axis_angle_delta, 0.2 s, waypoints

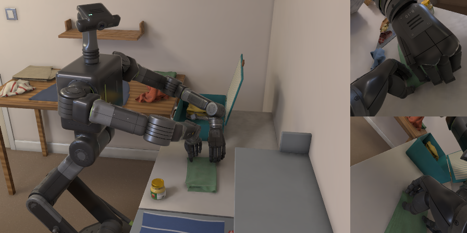R 387 132 16, 11 1 -99, -19 98 -1, 24, tips 15 27 125, 21 66 125, 4 66 126, -13 67 121, -28 69 109. L 484 147 15, 0 -1 -100, -19 98 -1, 24, tips 15 -27 124, 21 -66 125, 4 -66 125, -12 -67 122, -28 -69 109. Base. Camera 644 -1337 951, -20 88 -44, 98 22 0

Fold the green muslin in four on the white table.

right position: 0.1 0.0 -0.2; rotation: -0.76 0.64 0.06 0.2; gripper: 2.4; thumb: 0.0 0.0 0.0; index: 0.0 0.0 0.0; middle: 0.0 0.0 0.0; ring: 0.0 0.0 0.0; little: 0.0 0.0 0.0
left position: 0.0 0.0 -0.2; rotation: 1.00 -0.02 -0.03 0.4; gripper: 2.4; thumb: 0.0 0.0 0.0; index: 0.0 0.0 0.0; middle: 0.0 0.0 0.0; ring: 0.0 0.0 0.0; little: 0.0 0.0 0.0
base: 0.0 0.0 0.0
